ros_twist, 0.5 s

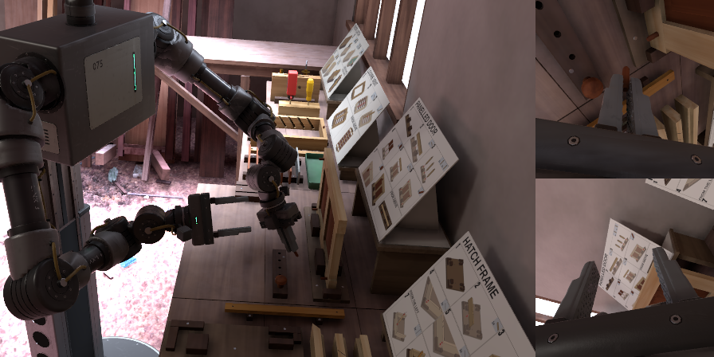R 501 -69 339, 87 48 11, 30 -36 -88, 56. L 559 150 125, 48 -5 -87, 85 -22 48, 6. Base. Camera 878 -1045 1015, -28 83 -49, 93 36 7

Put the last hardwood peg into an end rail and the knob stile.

right_twist: {linear: {x: 0.000, y: 0.000, z: 0.000}, angular: {x: 0.00, y: 0.00, z: 0.00}}
right_gripper: {position: 0.056}
left_twist: {linear: {x: 0.052, y: -0.002, z: 0.120}, angular: {x: 1.36, y: -0.77, z: -0.74}}
left_gripper: {position: 0.000}
cmd_vel: {linear: {x: 0.000, y: 0.000}, angular: {z: 0.000}}
